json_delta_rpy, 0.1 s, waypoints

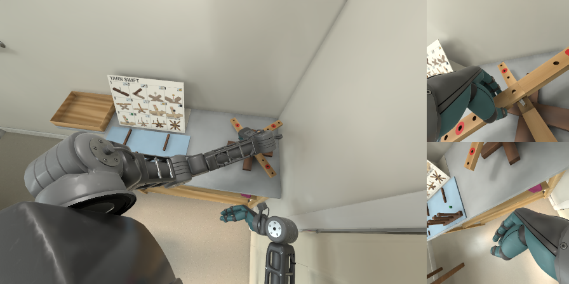R 252 79 172, -87 36 -33, 46 37 -80, 10, tips 15 34 125, 21 59 125, 4 59 125, -12 60 122. L 538 324 125, 4 0 -100, -2 -100 0, 27, tips 17 -25 124, 23 -68 125, 6 -67 125, -11 -43 56. Base. Head 61 62. Camera 192 56 879, 23 41 -88, 87 -49 0

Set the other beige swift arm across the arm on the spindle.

{"right": {"position": {"x": 0.1, "y": 0.3, "z": -0.6}, "rotation": {"roll": -0.5, "pitch": -0.2, "yaw": 0.0}, "thumb": {"thumb_x": 0.0, "thumb_y": -0.2, "thumb_z": -0.7}, "index": {"index_x": 0.0, "index_y": 0.2, "index_z": 0.1}, "middle": {"middle_x": 0.0, "middle_y": -0.4, "middle_z": -0.4}, "ring": {"ring_x": 0.0, "ring_y": 0.8, "ring_z": -0.1}}, "left": {"position": {"x": 0.0, "y": -4.8, "z": -10.3}, "rotation": {"roll": 0.0, "pitch": -1.2, "yaw": -2.8}, "grip": 0.13, "thumb": {"thumb_x": 3.9, "thumb_y": -39.9, "thumb_z": -18.0}, "index": {"index_x": -1.4, "index_y": 21.2, "index_z": -7.3}, "middle": {"middle_x": -0.7, "middle_y": 19.4, "middle_z": -8.7}, "ring": {"ring_x": 0.5, "ring_y": 0.4, "ring_z": 0.3}}, "base": {"forward": -0.1, "left": -0.3, "turn_left": 0.0}, "head": {"pan": -0.1, "tilt": 0.0}}
